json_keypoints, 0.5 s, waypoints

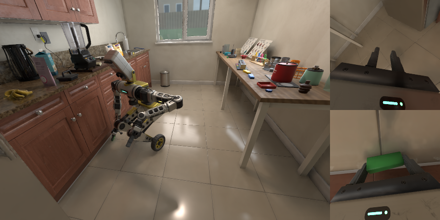R 158 -428 31, 31 -35 -88, 75 66 0, 94. L 429 444 620, 82 21 -53, -21 -75 -63, 32. Base. Camera 757 1070 1247, -65 -58 -50, -65 76 -4
{"right": {"points": [121.3, -385.5, 137.2, 114.9, -465.6, 31.3, 201.0, -390.5, 30.9]}, "left": {"points": [330.1, 419.0, 683.5, 423.4, 424.8, 603.9, 434.2, 464.2, 636.5]}, "base": [0.0, 0.0, 0.000]}

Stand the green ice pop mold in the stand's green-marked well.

{"right": {"points": [110.0, -385.9, 137.1, 102.2, -463.8, 31.2, 187.1, -396.2, 30.8]}, "base": [0.1, 0.0, 0.000]}
